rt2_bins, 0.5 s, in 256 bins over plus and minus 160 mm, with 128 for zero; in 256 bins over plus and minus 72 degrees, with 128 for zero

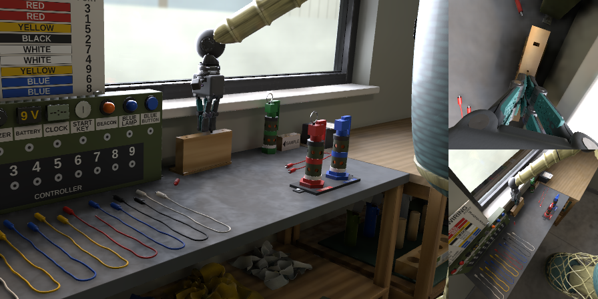R 857 -376 131, 0 0 -100, 99 -15 0, 2. Base. Camera 5 784 423, 54 -80 -24, -82 -57 5

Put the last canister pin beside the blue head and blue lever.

0 129 128 143 128 128 128 255 128 128 128
